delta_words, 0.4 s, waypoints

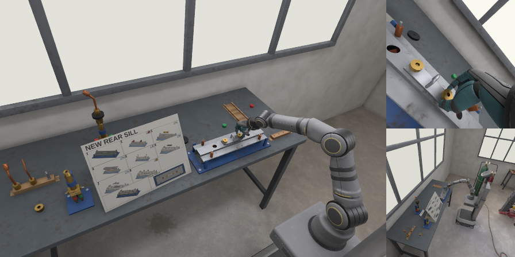R 299 863 914, 0 100 0, -46 0 89, 16, tips 13 20 105, 13 60 106, 6 38 59. Base. Camera 960, 4 67 74, 100 -7 0

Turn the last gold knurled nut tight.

R right 0 close 11t487508500i513492500m500500499
